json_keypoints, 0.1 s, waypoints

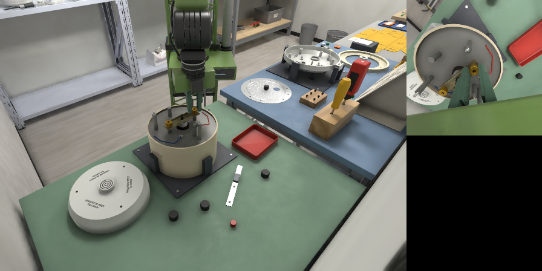R 735 -8 152, 0 0 -100, -23 97 0, 18. Base. Camera 1347 -14 585, -75 4 -66, 5 100 0
{"arm": {"points": [735.3, -7.7, 271.6, 739.2, -26.1, 151.6, 730.4, 11.1, 151.7]}, "base": [0.0, 0.0, 0.000]}

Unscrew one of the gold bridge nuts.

{"arm": {"points": [735.0, -7.8, 271.5, 740.4, -21.3, 151.4, 728.4, 5.8, 151.5]}, "base": [-0.4, 0.3, -0.001]}
